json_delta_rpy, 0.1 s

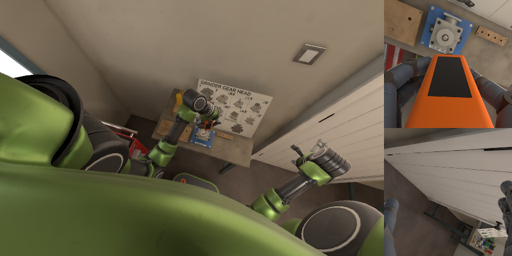R 436 -433 242, 66 -39 -64, 55 -33 77, 126, tips 0 -75 146, 12 74 147, -12 74 147. L 420 56 230, 1 1 -100, 32 -95 0, 35, tips 0 27 143, 12 -26 145, -12 -25 146. Base. Head 20 66. Camera 88 19 918, 38 14 -91, 34 -94 0

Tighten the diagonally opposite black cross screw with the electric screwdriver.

{"left": {"position": {"x": 7.1, "y": 9.0, "z": -8.9}, "rotation": {"roll": 0.4, "pitch": 0.1, "yaw": -0.6}, "grip": 0.16}}
